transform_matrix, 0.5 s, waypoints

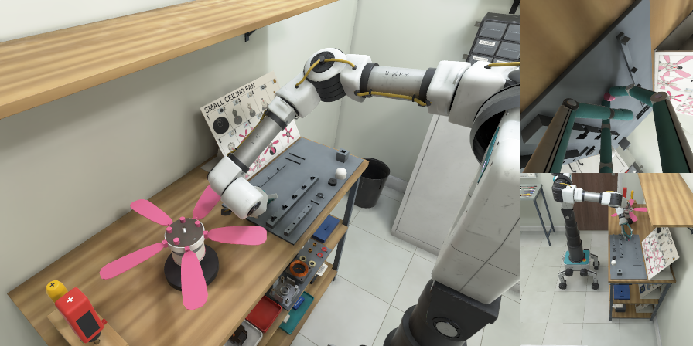R 551 -153 815, 28 -65 -70, 28 -65 71, 28, tips 0 37 173, 11 6 200, -11 5 200. Base. Camera 95 470 1544, 47 -63 -61, -80 -60 0
matrix: 0.918 0.281 0.281 0.551 0.397 -0.646 -0.651 -0.153 -0.001 0.709 -0.705 0.815; gripper: 0.028; thumb: 0.000 0.037 0.173; index: 0.011 0.006 0.200; middle: -0.011 0.005 0.200
base: 0.000 0.000 0.000

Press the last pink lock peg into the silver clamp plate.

matrix: 0.917 0.295 0.267 0.546 0.398 -0.684 -0.612 -0.151 0.002 0.667 -0.745 0.840; gripper: 0.013; thumb: 0.000 0.037 0.172; index: 0.002 0.003 0.197; middle: -0.002 0.002 0.197
